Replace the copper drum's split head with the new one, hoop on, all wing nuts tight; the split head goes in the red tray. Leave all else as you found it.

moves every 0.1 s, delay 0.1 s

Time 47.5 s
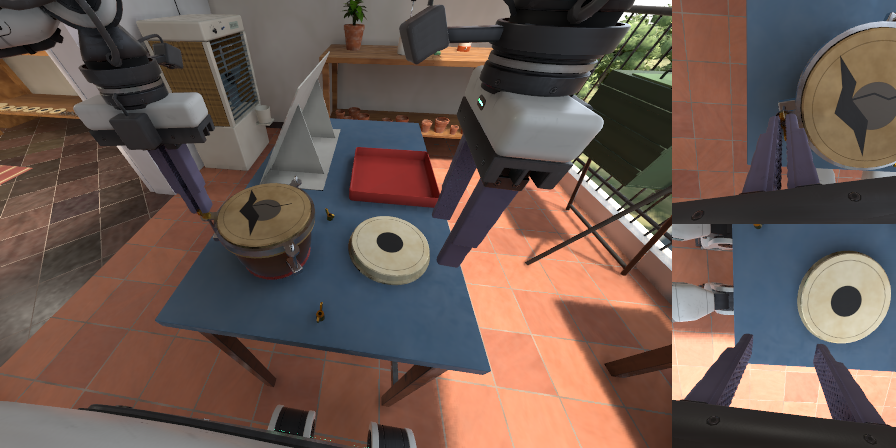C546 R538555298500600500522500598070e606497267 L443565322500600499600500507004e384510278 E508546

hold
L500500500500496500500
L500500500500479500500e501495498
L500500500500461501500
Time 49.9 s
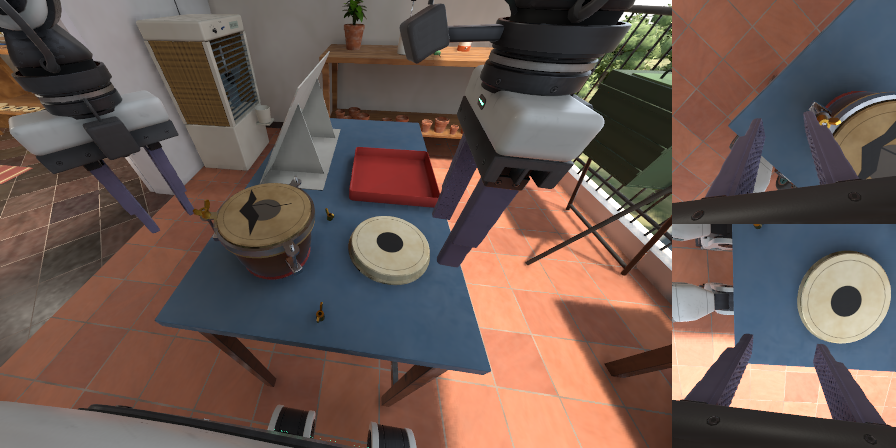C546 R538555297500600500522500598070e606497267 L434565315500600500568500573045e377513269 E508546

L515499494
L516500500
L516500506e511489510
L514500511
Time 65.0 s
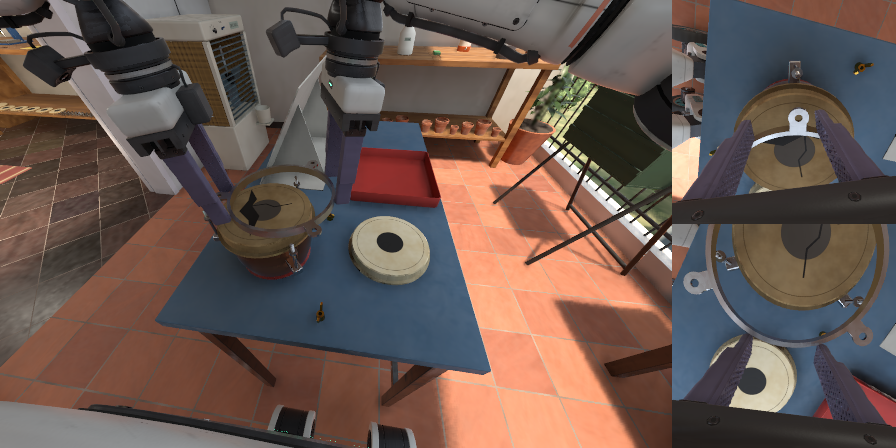C546 R507560331490599498476500597071e572506287 L461560320511599502475501597071e391500279 E508546

R538498498 L557497503e535482520
R539499498 L557497503e537483518
R539499498 L557497503
R539498498 L557497503
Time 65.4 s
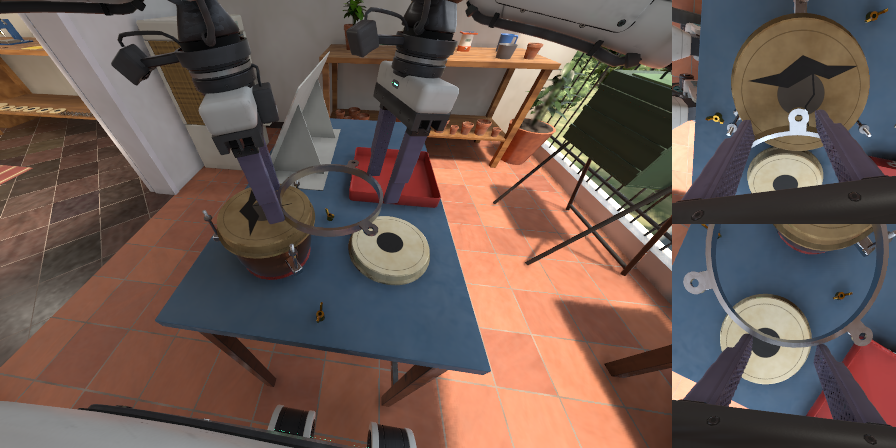C546 R525560332489599498476499597071e585507284 L479560320510599502475501597071e403495286 E508546

R538498499 L556497503
R537501499 L555499503
R534504499 L552502503e538496510
R525512498 L543510503
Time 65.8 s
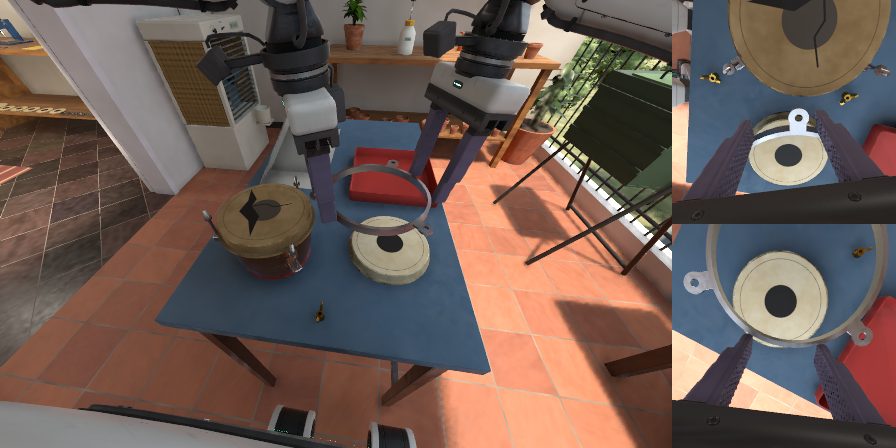C546 R545561333489599498476499597071e599509279 L499561321510599501475501597071e420492293 E508546

R515520498 L533518502
R505529498e511513497 L523528502
R498536498e508514499 L516534502
R493540498 L511538502
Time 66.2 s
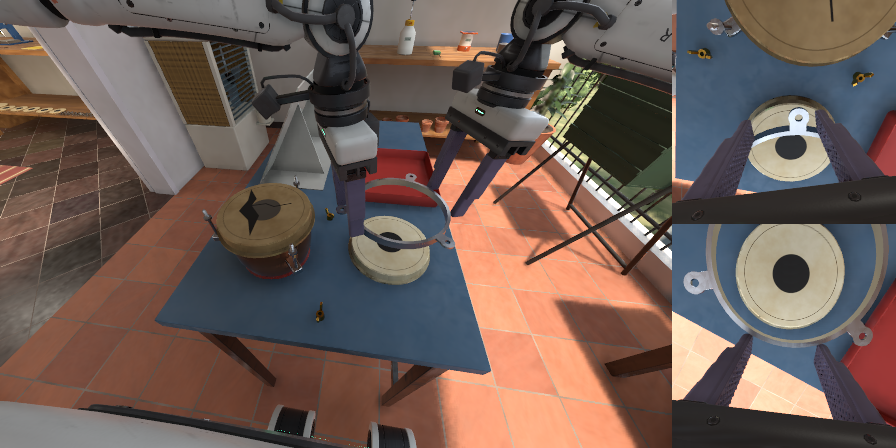C546 R555571333489599498476499597071e607514275 L509571322510599502475501597071e431493297 E508546

R491540498 L509538501
R490534497 L509532501
R491524497 L509522501
R491511497 L509510501
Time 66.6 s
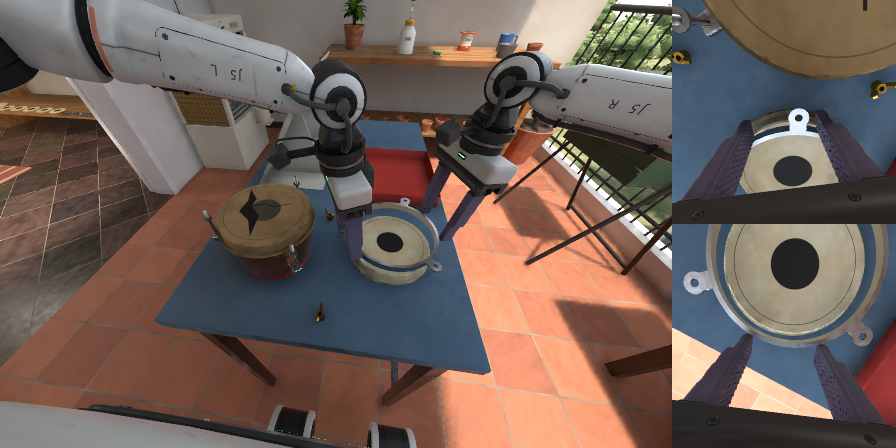C546 R555587333489599498476500597071e609521276 L509587321511599502475501597071e432500301 E508546

R490503498
hold
hold
R490502498 L508499502
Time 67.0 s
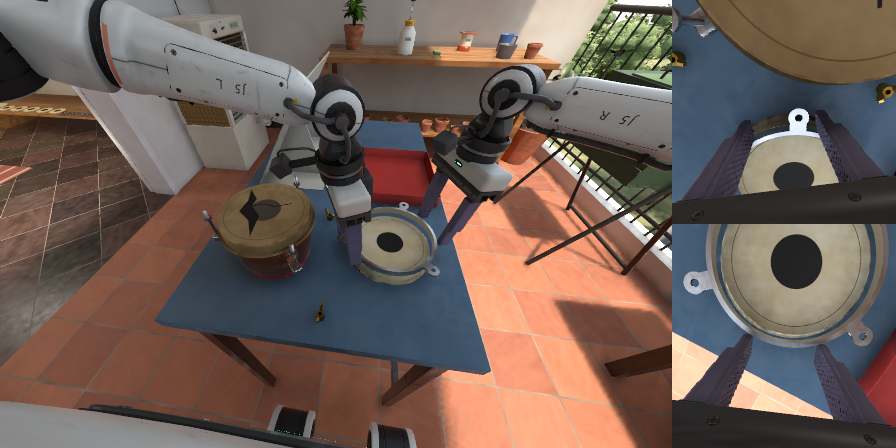C546 R555589333490599498475500597071e609523276 L509590321511599502475501597071e432501302 E508546

R489505498 L508502502
R489506497 L508504502
R490506497 L509504502
R490506497 L509504502
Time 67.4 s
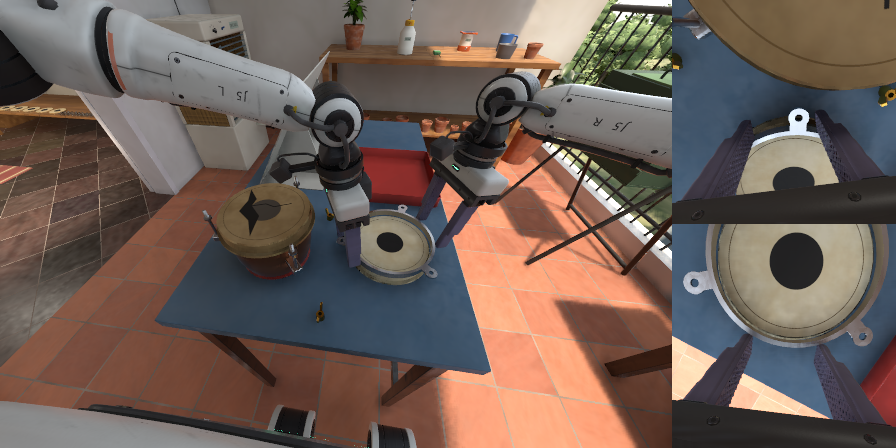C546 R555592333490599498476500597071e609524276 L509592321511599502475501597071e432502302 E508546

R490506498 L509504502
R490506498 L509503502
R490506498 L509503502
R490506498 L509504502
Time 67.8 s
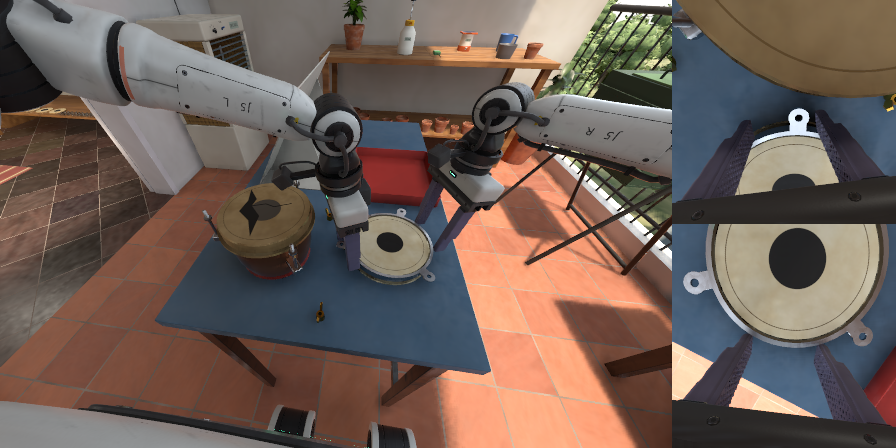C546 R555595333490599498476500597071e609525276 L509595322511599502475501597071e433504303 E508546

R490506497 L509504502e503499500
Le502497499
hold
hold
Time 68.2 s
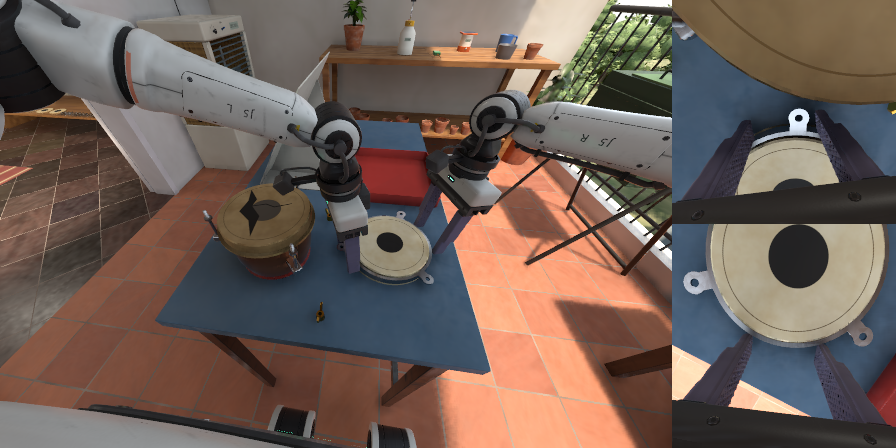C546 R555597333490599498476500597071e609526277 L509597322511599502475501597071e433504303 E508546

R493501498 L506498501
R496501499 L503498500
R499501500 L500498500
R501499501 L498496500
R502489501 L498486500
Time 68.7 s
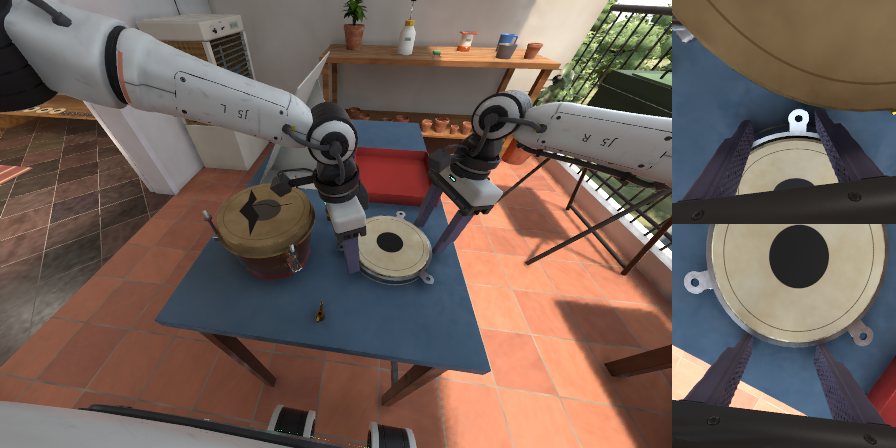C546 R555597333488599497475500597070e610526276 L509597321513599503475501597070e432503303 E508546

R501477500 L499475500
R500463500 L499461500
R500454500e496479499 L499451500
R500449500e494476499 L500446500
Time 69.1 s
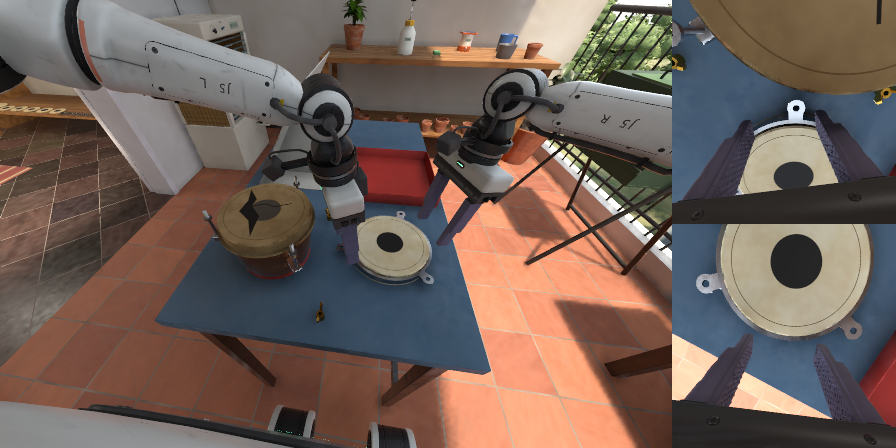C546 R555585333487599497476500597070e609520275 L508583321514599503475500597070e428497299 E508546

R499450499500500500460e493475498 L499447500500500501460
R496454499500500500460 L491455502501503500460
R491460497501502500460 L481465505503506499460
R476474493504507499500 L466481509506510498466
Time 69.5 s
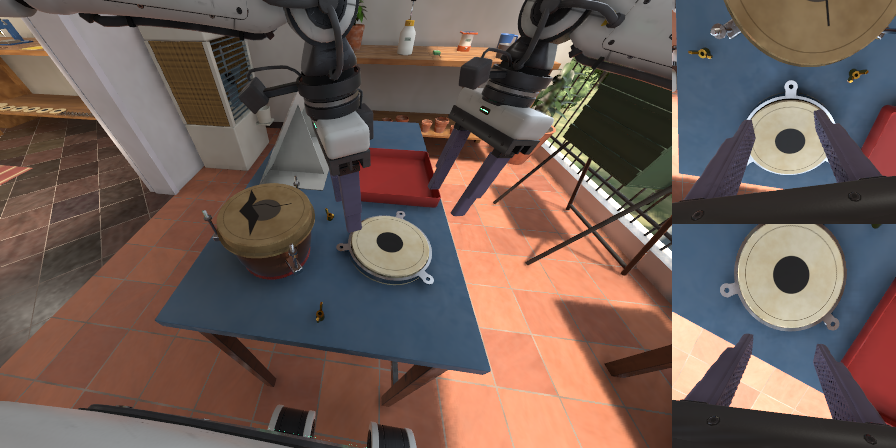C546 R554566333486599497476499597070e607513275 L506564322514599504477499597057e426492295 E508546

R464488490507512497466 L455494511509514498500
R456497488508514497500 L449500512510517497500e445514481
R453499487509515497500 L448500513510517497500e445518477
R453500486509515498500 L448499513510517497500e448524475
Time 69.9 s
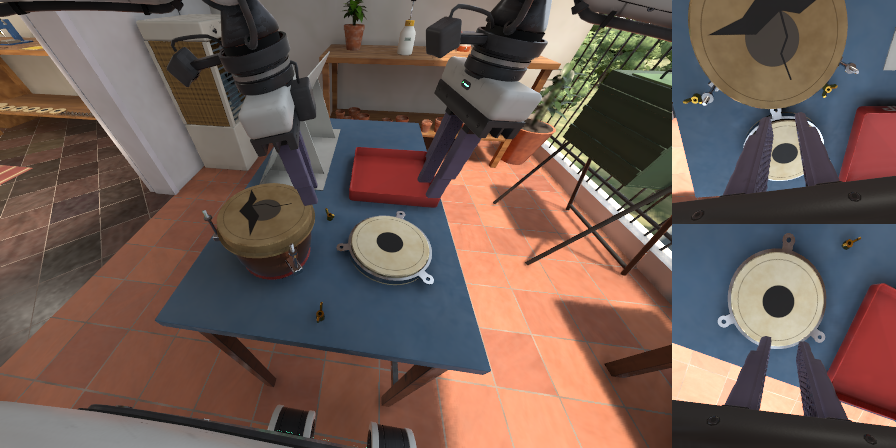C546 R538559328491599510493489599023e601504276 L486559327521597514500486599023e400497286 E508546

R453500486509515498500 L448500512510516498500e452528473
R453500487509515498500 L449500512510516498500e457530471
R453499486509515498500 L449500512510517498500e462531469
R454499485508515498500 L450500512510517498500e468531469
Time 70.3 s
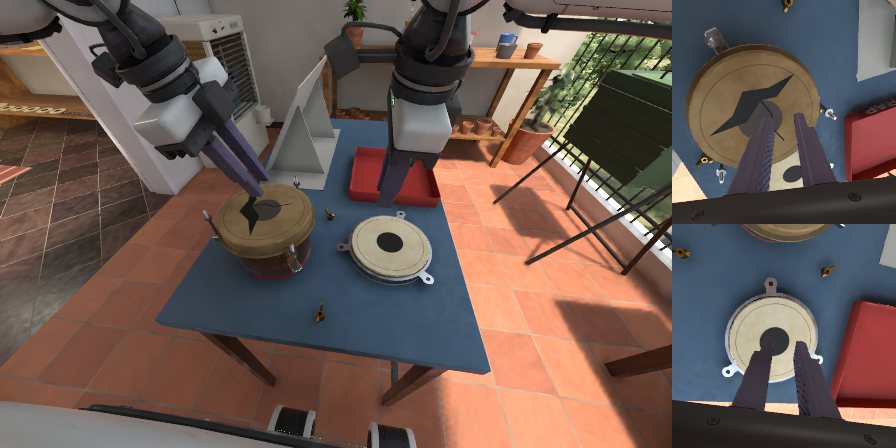C546 R520559323498597523512477597023e590498278 L466559331529593522520472594023e384507276 E508546

R454499486509515498500 L454502511509515498500e475527471
R455499487509514498500 L470509507505510499500e485520482
R459501487508513498500 L488514503502504500500e493512492
R475507492505509499500 L498510501e498504498
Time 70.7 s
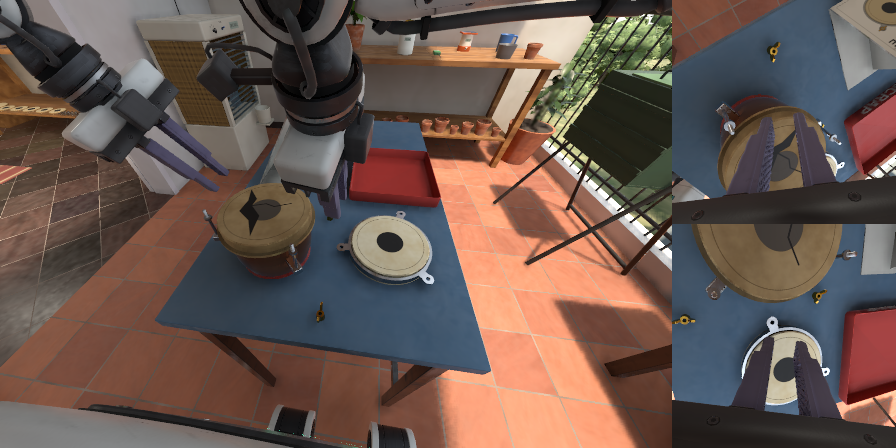C546 R498558316510593537534462586023e562489278 L447561336538589526538460583023e373520264 E508546

R490512496 L500504500
R498510499
hold
hold
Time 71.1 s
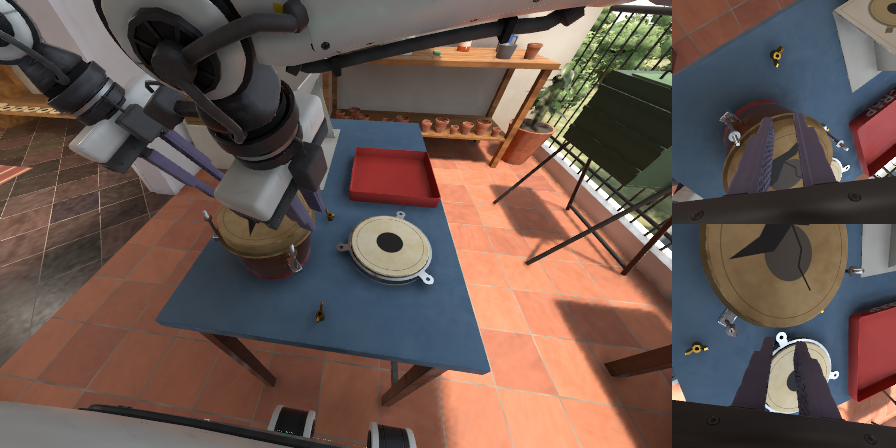C546 R493562314513591539538459583023e558489279 L447563336537589526538460583023e373520264 E508546

hold
R500505501 L501504500
R500510501 L501509500
R500513500 L500513500
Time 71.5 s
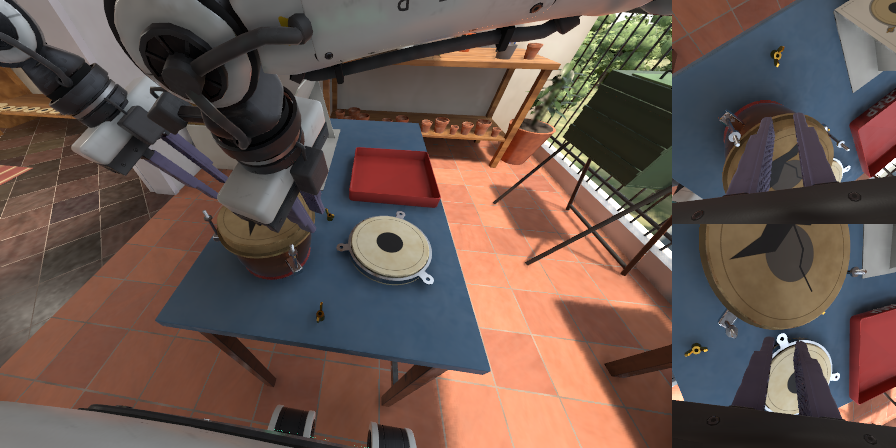C546 R493564315512591539538460583023e558490279 L447564336537589526538460583023e373520264 E508546

R500513500 L500513500
R500512500501500500500 L500512500
R499510500 L500510500
R496506501 L503506498
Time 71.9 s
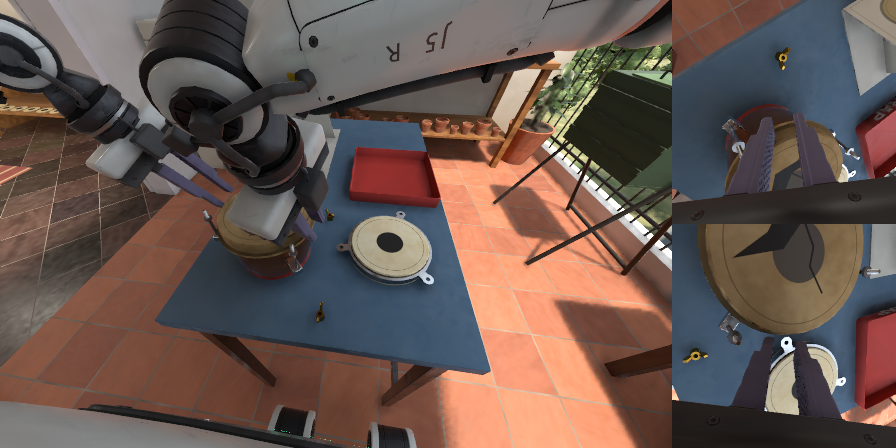C546 R493569314512591539538459583023e558492280 L447570336537589526538460583023e372522264 E508546

R493502504 L507502497
R492500505 L508500497
R492500504 L508500496
L508500495500501499500
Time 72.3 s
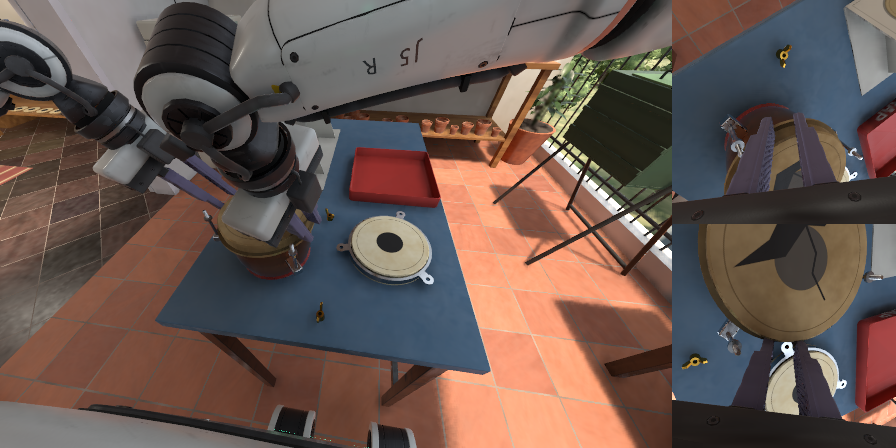C546 R491570316514591539538459583023e555493281 L448571335535589527538460583023e372522264 E508546

R492499502 L509499496
R492493502 L509494496
R491487503 L508487496
R491482503 L508482495
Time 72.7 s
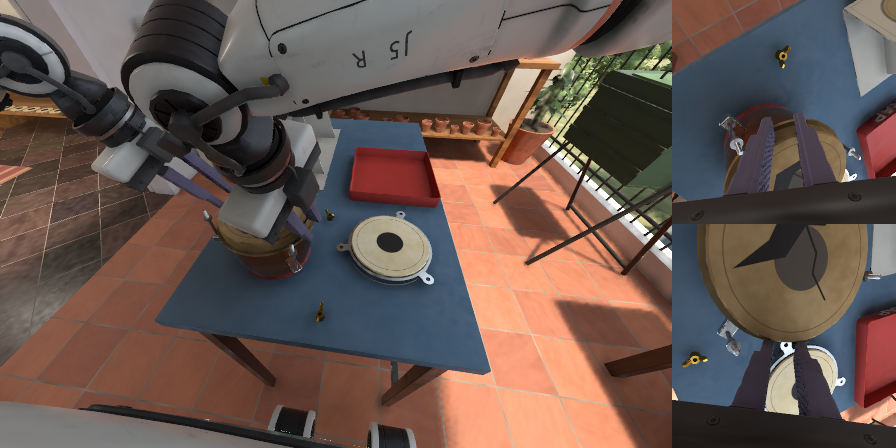C546 R491569316515591538538459583023e554493280 L449569335535590528538460583023e373522264 E508546

R492480502 L509481496
R492478502501498504500 L509479496
R492478502 L509479496
R492485502 L508487496
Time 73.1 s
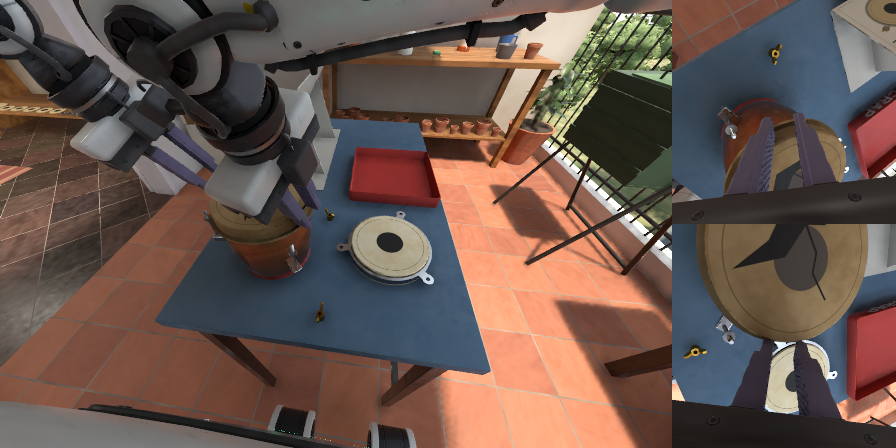C546 R491561316515591538539459583023e555490279 L448561335535590528538459583023e373520265 E508546

L508495496
hold
hold
R501499511501497503500 L517499502499501497500e505492506
R511499520501495503500 L526499510499499497500
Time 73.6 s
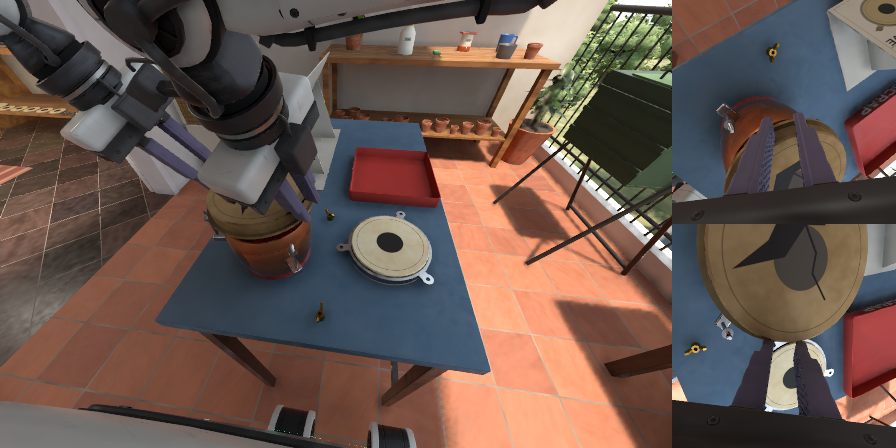C546 R491558316515591538538459583023e555489278 L448559335535590528538460583023e374519266 E508546

R520499529501494504500 L535499517499498498500
R526499534501493504500 L540499521499497498500
R529499536501493503500 L543499523500497497500
R530499536502493503500 L544499524500497497500
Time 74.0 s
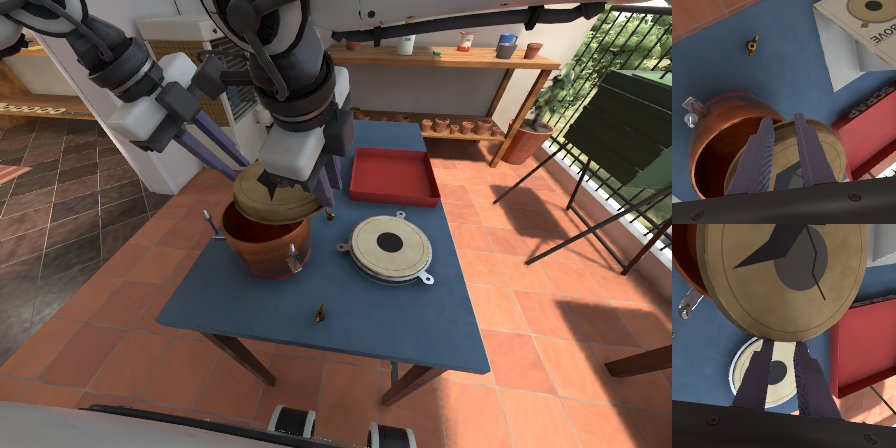C546 R502558326513591538534460585023e566491280 L459559343533590529533460586023e381512275 E508546

R529498536502492503500 L544499524500496497500
R530498537501492503500e528509499 L544499524500496497500e535485526
R529499537501493503500 L545498524500497497500
R529499536502493503500 L544498524500497497500
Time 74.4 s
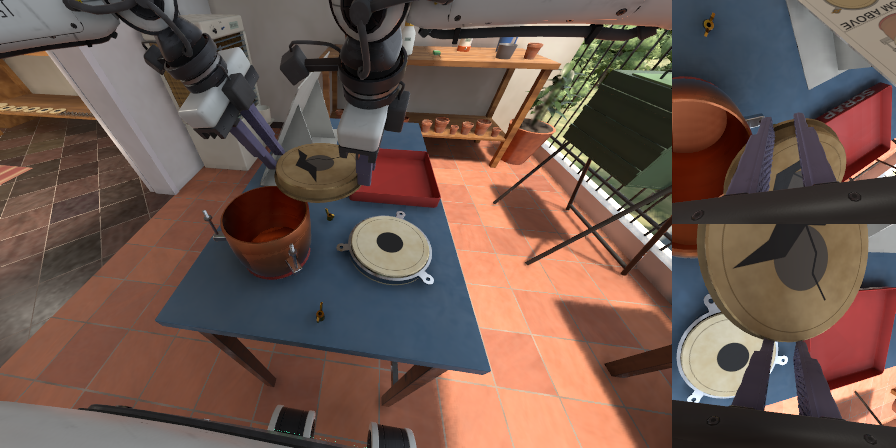C546 R519559341509592539527460588023e579496280 L474559355531590532526460588024e395506286 E508546

R529499536502493503500 L545498524500496497500
R529498536501493503500 L545498524501496498500
R529498535501492502500 L545498524501497498500
R528498535502492502500 L545498525500497497500
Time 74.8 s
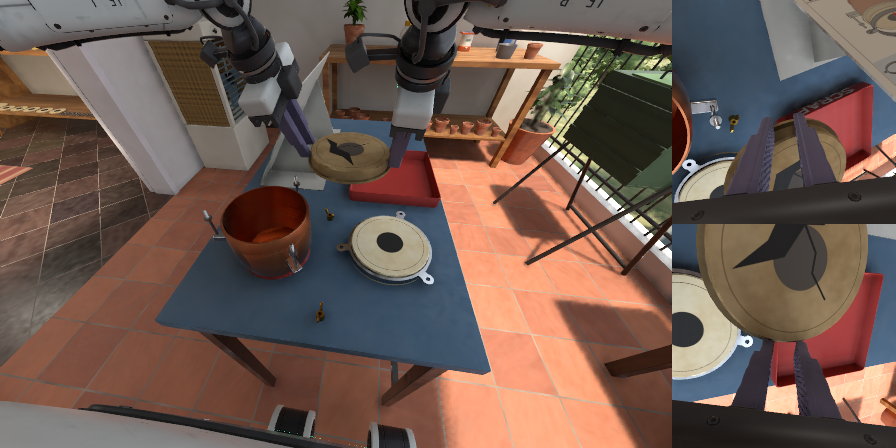C546 R537559358505592539520460590023e589502281 L491559368527590534518460590024e417502298 E508546

R528499536502493503500 L545498525500496497500
R528499536501493503500 L545498524501496497500
R528499535501493502500 L545499524501496497500
R526501534501493502500 L544500523501496497500
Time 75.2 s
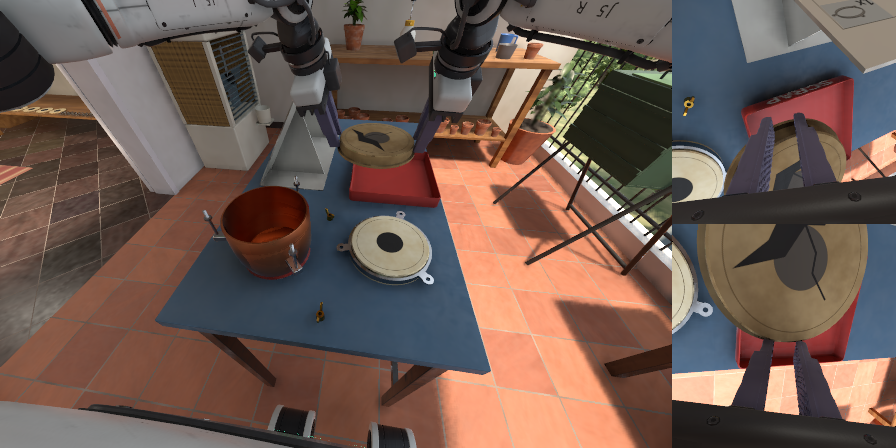C546 R553558374502592540512460591023e589508283 L506559380525590536511460591024e438505304 E508546

R522506530501493502500 L540505520501497497500
R517513525502493502500 L535512516501497497500
R508521518 L527521512
R502528511 L520528508
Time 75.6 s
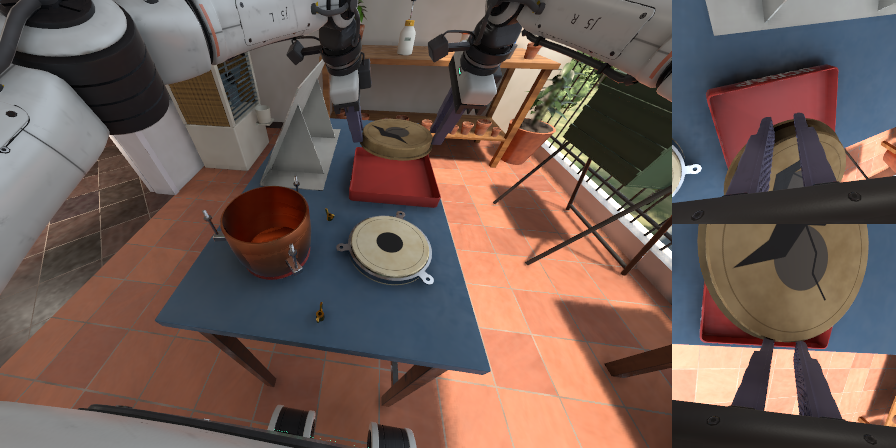C546 R565563385499591540506460591024e585515287 L518563388523590538504460592024e457512305 E508546

R495535506 L514535503
R492539502 L511538500
R490533501 L510533498
R490524500 L509524498
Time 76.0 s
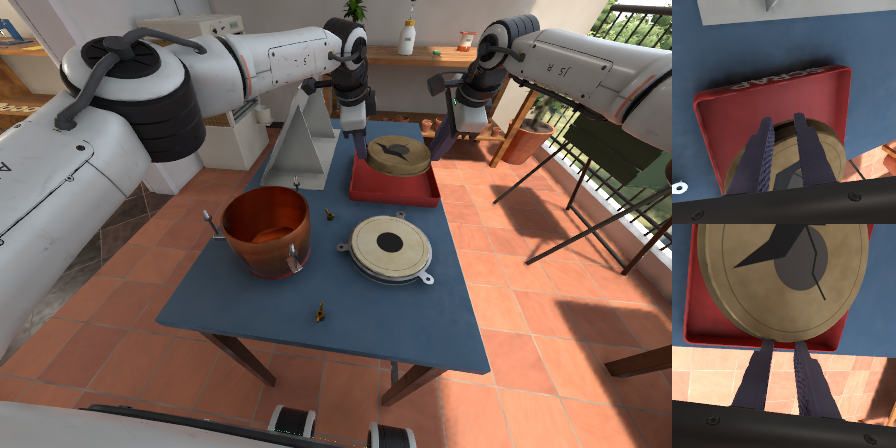C546 R567576388499591541506459591024e587520288 L520576390523590538504460591024e457518307 E508546

R490512499 L509512497
hold
L509499497500501498500
R489500500
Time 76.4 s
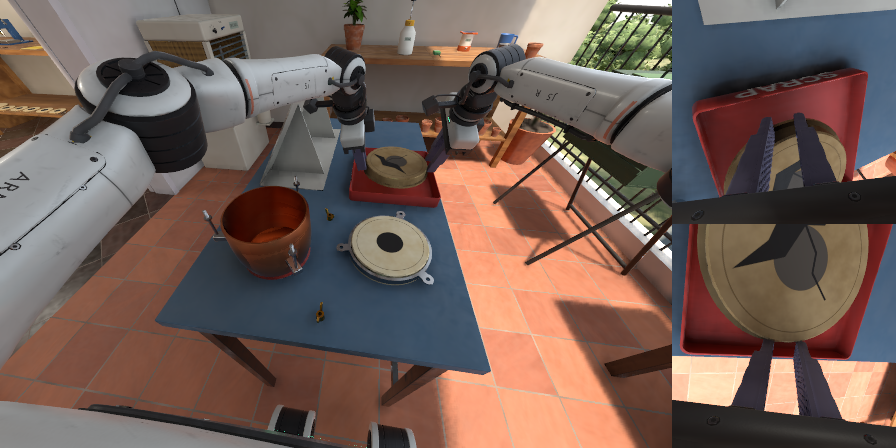C546 R568583388499591541506459591024e589523288 L520583390523589539504459591024e456521307 E508546

R489501501 L509500499
R488505505 L509503503
R487510509 L510508506
R487516508 L511515505
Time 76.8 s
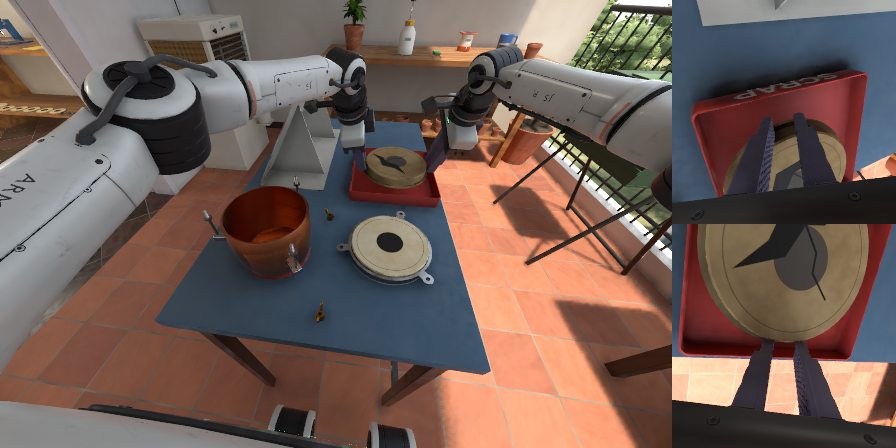C546 R567583389499591541506459591024e587524288 L520583392522590539504459591024e458522307 E508546

R487519504 L511518501
R487518500 L511518498
R487515500 L511515497
R487512500 L511512497
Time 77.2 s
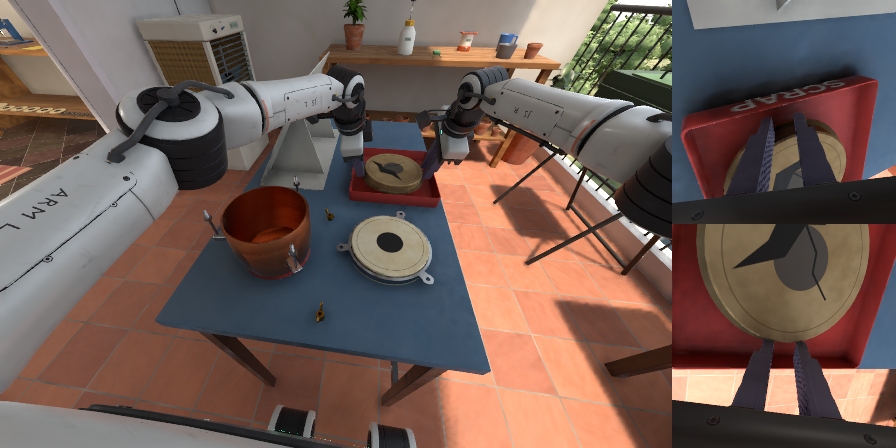C546 R567591391500591541506459591024e585528290 L520591393522590539504460591024e460527307 E508546

R487510499 L511508497
L511504497
hold
hold
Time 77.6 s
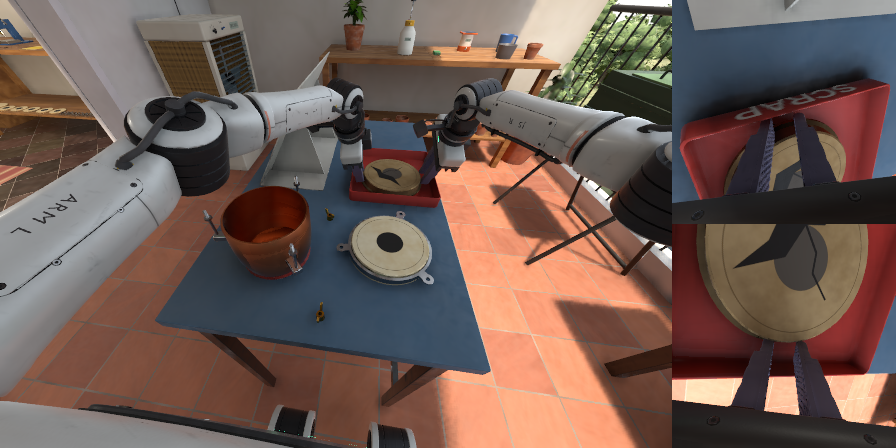C546 R567595391500591541506459591024e585530290 L520595394522590539504460591024e460529308 E508546

hold
R491502500 L508499498
R494502500 L505499498
R497502499 L502499499
R500500499 L500498500
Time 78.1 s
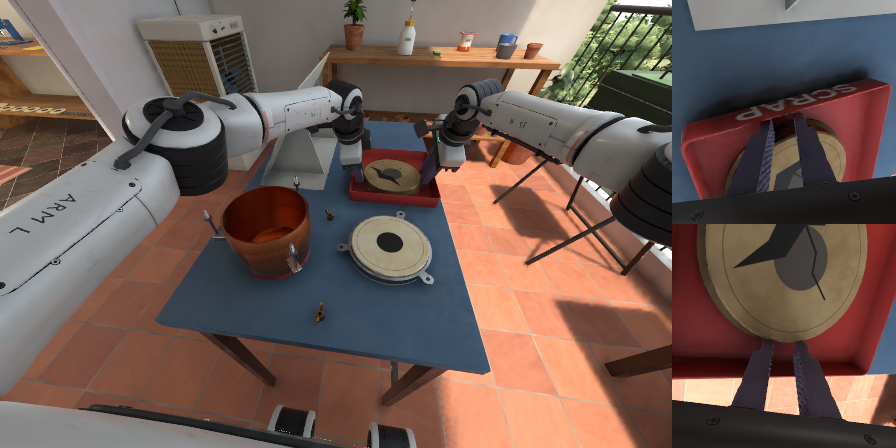C546 R567595391498591542505459591024e586530290 L520595393523589539504459591023e459529308 E508546

R500490499 L499488500
R500477499500499501540 L499476499500500499540
R500468497499499500540 L499468497500500500540
R498469491498499500540 L499469490498499500540
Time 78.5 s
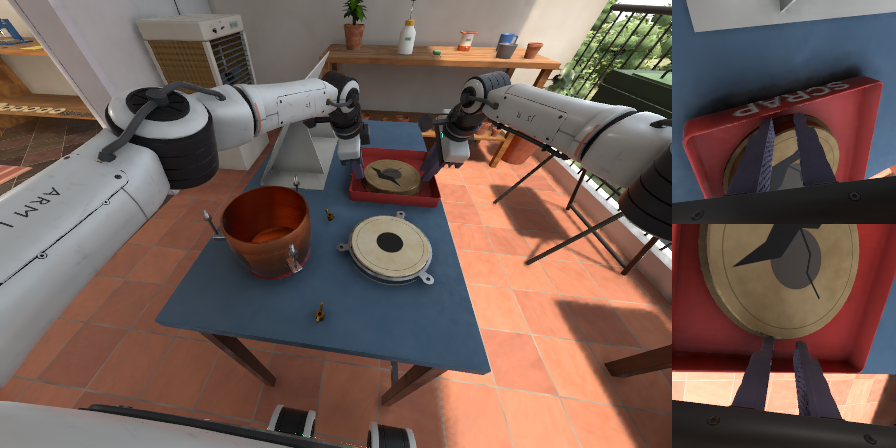C546 R567590390497591541505459591023e586528289 L520590393524589539504459591023e457526308 E508546

R493480475495496501540 L496480473495497500540e481472498
R490493457490493501540e526485487 L493493456492494501521e470471496
R488499447488492501521 L491500446490493501500e469475496
R486501444487491502500 L491501443490493501500
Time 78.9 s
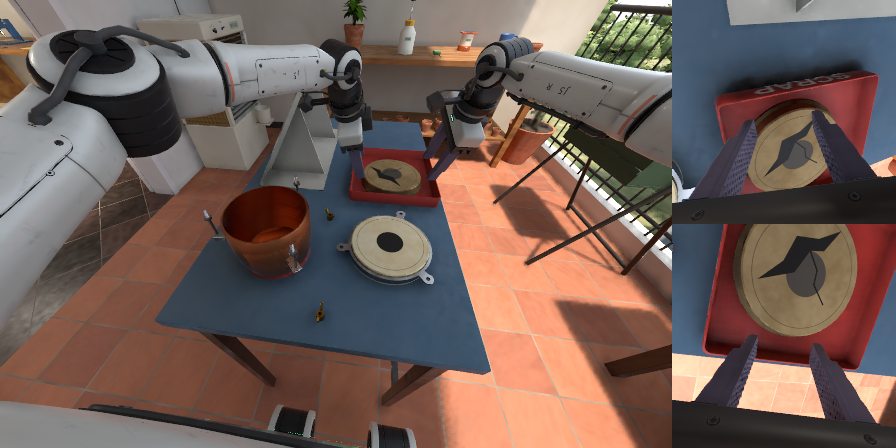C546 R565581380494594534499466594063e592521286 L518581382522591534500465594063e449515307 E508546

R487502443487491502500 L491501442489493501500
R487501443487491501500 L491502442489493501500
R486501443487491501500 L492502443489493501500
R486501444487491502500 L492501443489493502500
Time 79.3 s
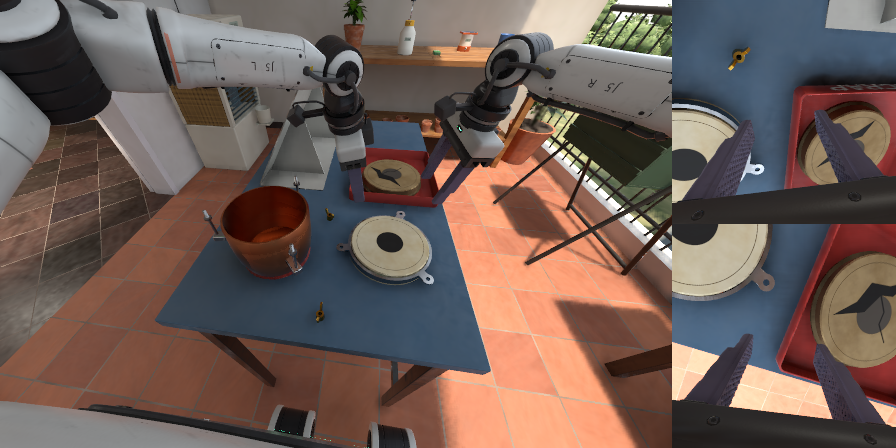C546 R559582356489598516487483598070e603518279 L514581357518596523490479597070e438506304 E508546

R489506451488492502500e511499491 L492501443489493502500e488486493
R492511461490494501500 L492501444489493501500
R495517477 L493505450490494501500
R498520491 L494511459492495501500
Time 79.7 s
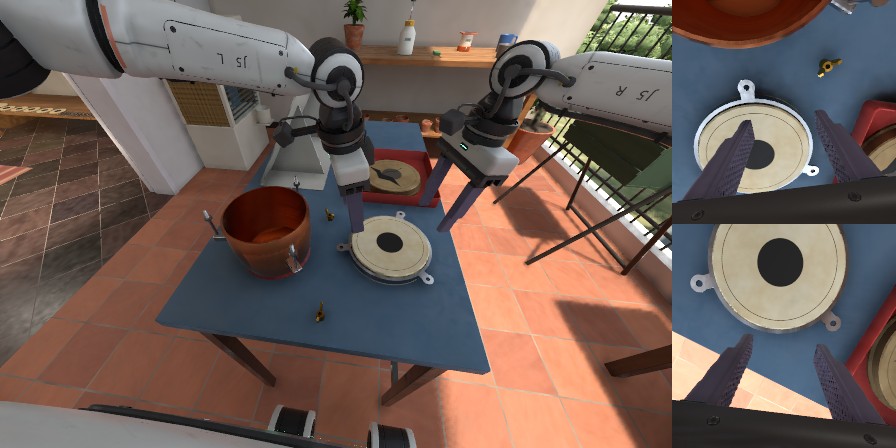C546 R554584335487599499476498597070e608518276 L511582333515598510480493598070e432500301 E508546

R500514498 L497517476495497501500
L499519491
L500514499
hold
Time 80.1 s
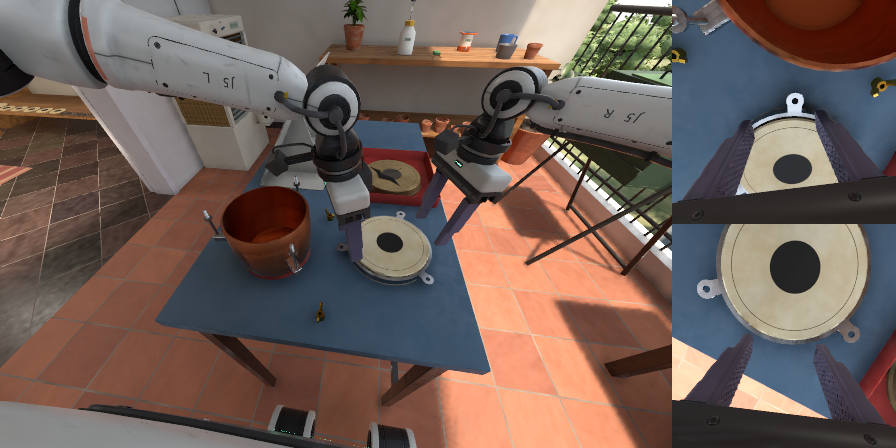C546 R554589333486599497476499597070e609521275 L509588321514599504475500597070e430501301 E508546

R499500500
hold
R500501500 L500501500
R500506501499499500500 L500506499
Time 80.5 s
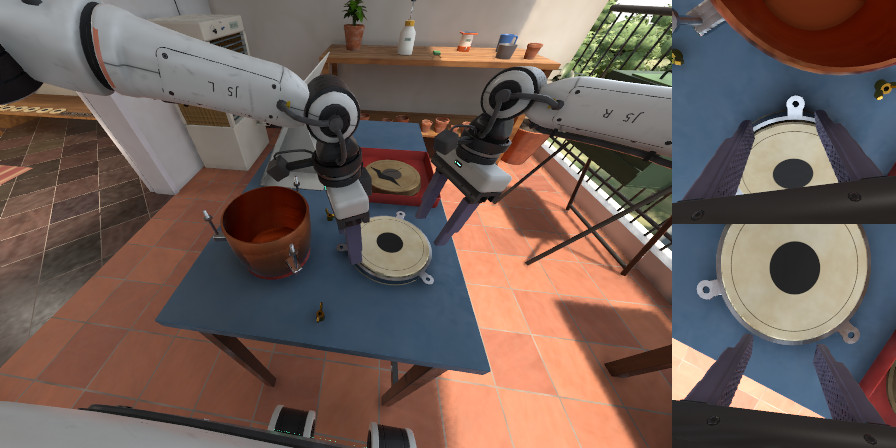C546 R553589333486599497476499597070e609521276 L509589322514599504475500597070e430502302 E508546

R500511501 L500511499
R500513500 L501514500
R500512500 L501512501
R498508499 L503507501
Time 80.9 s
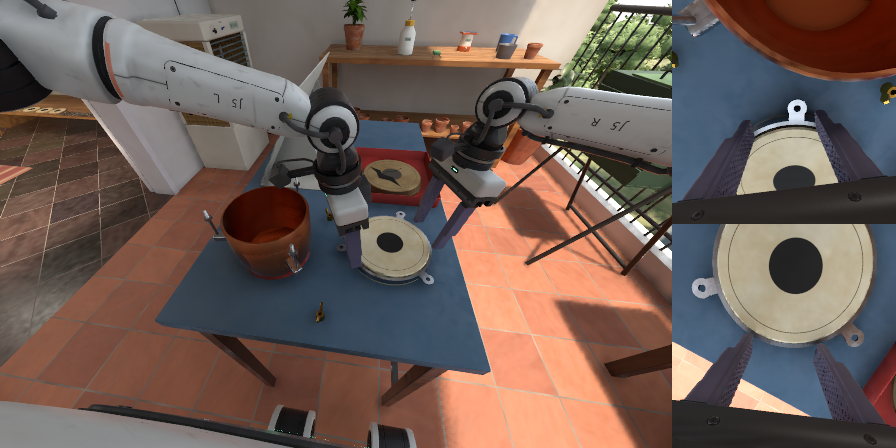C546 R553593333486599496475501597070e609523276 L510593321514599503475500597070e431504303 E508546

R495503499 L506503501
R492500498 L508500502
R491500498 L509501502
L509501502
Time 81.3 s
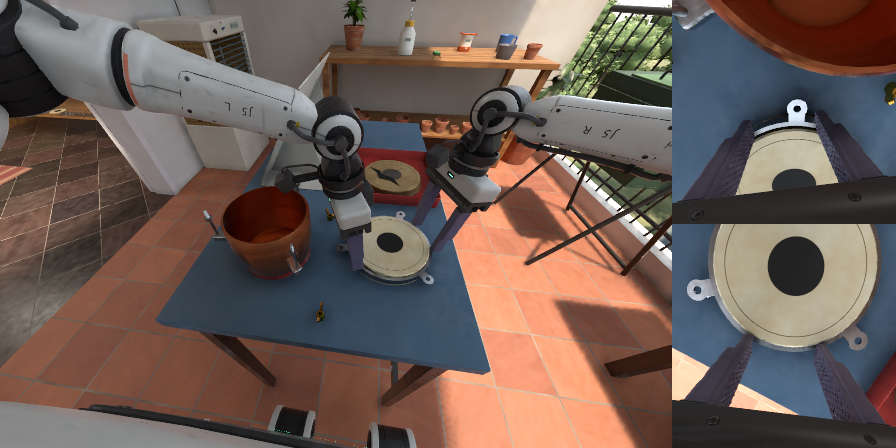C546 R553595333488599497475500597070e608523277 L511595322512599503475500597070e434505304 E508546

R491500498 L509500502
R491496498 L509496502e502497499
R491491498 L509491502e501495498
R490487498 L508486502e499494497
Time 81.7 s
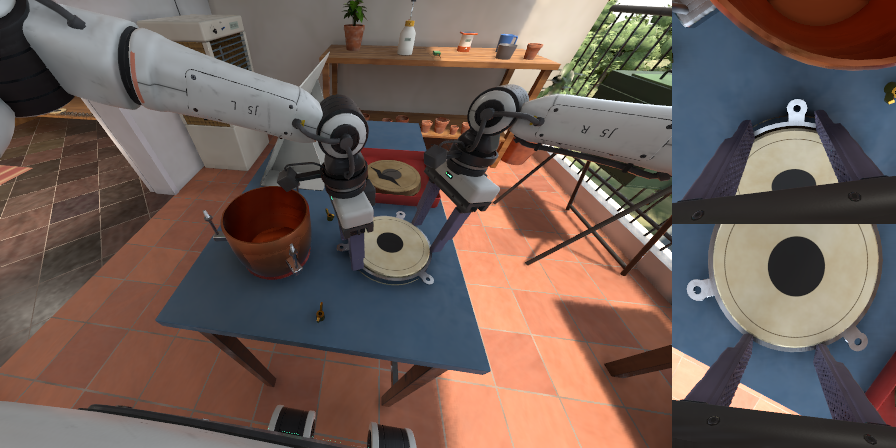C546 R553595333489599497475500597070e608523277 L511595322511599503475500597070e434504303 E508546

R490485497 L508484501
R490486498 L508484501
R491487498 L509485502
R491491498 L509490502
